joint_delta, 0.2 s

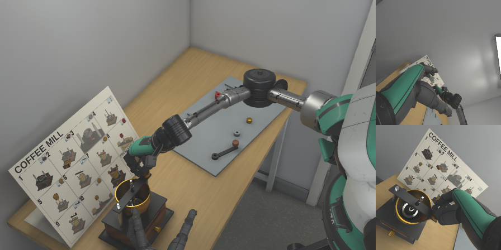R joints 82 51 -72 102 46 -87 74, 586 -229 191, 1 2 -100, 90 -43 0, 0, tips 29 53 116, 23 61 125, 5 60 125, -10 42 61, -21 40 56. L joints 27 23 -5 121 79 -50 71, 502 56 394, -4 -98 17, -99 6 12, 96, tips 15 12 123, 21 -106 124, 4 -106 125, -13 -107 122, -28 -104 102. Torso joints 250. Base. Camera 448 534 1096, 1 -73 -69, -100 -1 0

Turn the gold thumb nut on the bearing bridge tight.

R500504499512503492498529t485467509i500504501m501506500r500499504l500500502 L498501501506498500504500 B500500500
